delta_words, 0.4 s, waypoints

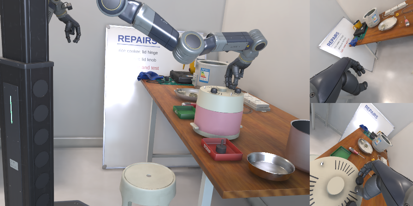R 363 252 1255, 0 100 0, -16 0 99, 32, tips 15 23 124, 23 71 126, 7 71 126, -10 40 66, -22 39 59. L -429 147 1577, 0 100 0, -60 0 -80, 23, tips 15 -28 124, 24 -66 126, 7 -66 125, -10 -40 66, -22 -39 60. Base. Camera 460, 2 28 96, 100 -9 0

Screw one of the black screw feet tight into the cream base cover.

R down 1 tipaway 0 close 5t500503500i500496500m500495500r500500500l500500500 L right 0 tipaway 0 open 1t500500500i500499500m500500500r500500500l500500500 B500500500
